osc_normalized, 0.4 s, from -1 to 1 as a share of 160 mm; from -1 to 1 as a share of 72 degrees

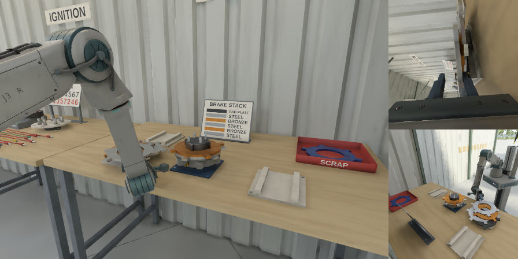R 544 437 66, 25 97 0, -1 0 -100, 34. Base. Camera 287 -326 370, 56 79 -27, 81 -58 -2

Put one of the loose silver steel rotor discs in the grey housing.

[-0.002, 0.004, 0.000, -0.001, 0.002, 0.001, 1.00, 0.000, 0.000, 0.000]
